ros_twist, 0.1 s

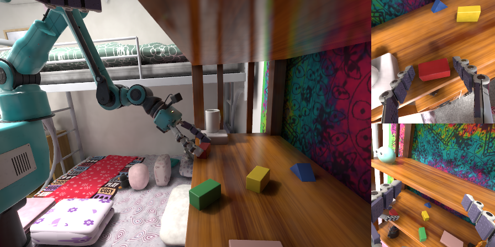R 584 -182 1508, 90 43 -7, 43 -90 4, 116. L 714 64 1172, 76 -22 -61, -28 -96 0, 80. Camera 723 -455 1376, -10 96 -25, 99 9 -6

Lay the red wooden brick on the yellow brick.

right_twist: {linear: {x: 0.000, y: 0.000, z: 0.000}, angular: {x: 0.00, y: 0.00, z: 0.00}}
right_gripper: {position: 0.116}
left_twist: {linear: {x: 0.000, y: 0.000, z: 0.000}, angular: {x: 0.00, y: 0.00, z: 0.00}}
left_gripper: {position: 0.046}
